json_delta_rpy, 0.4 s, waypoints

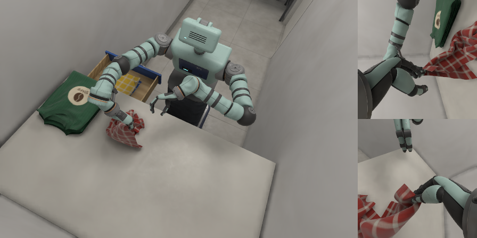R 653 -122 1051, 0 1 -100, 7 100 1, 0, tips 12 38 105, 19 43 106, 4 43 106. L 544 -29 1084, 75 -1 -67, -25 93 -28, 30, tips 13 -18 104, 18 -60 105, 3 -61 105. Base. Camera 937 171 1898, -44 -11 -89, -42 90 10

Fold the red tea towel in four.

{"right": {"position": {"x": -7.4, "y": 27.1, "z": 12.5}, "rotation": {"roll": -0.5, "pitch": 0.0, "yaw": 4.7}, "thumb": {"thumb_x": 7.4, "thumb_y": 40.1, "thumb_z": -24.9}, "index": {"index_x": -3.8, "index_y": -26.1, "index_z": -15.2}, "middle": {"middle_x": 0.4, "middle_y": -14.4, "middle_z": -8.7}}, "left": {"position": {"x": -7.0, "y": -39.6, "z": 6.8}, "rotation": {"roll": 14.2, "pitch": -5.9, "yaw": -8.4}, "thumb": {"thumb_x": 0.1, "thumb_y": 0.2, "thumb_z": 0.0}, "index": {"index_x": 0.0, "index_y": -0.2, "index_z": 0.0}, "middle": {"middle_x": 0.0, "middle_y": 0.7, "middle_z": -0.4}}, "base": {"forward": 0.1, "left": 0.0, "turn_left": 0.1}}
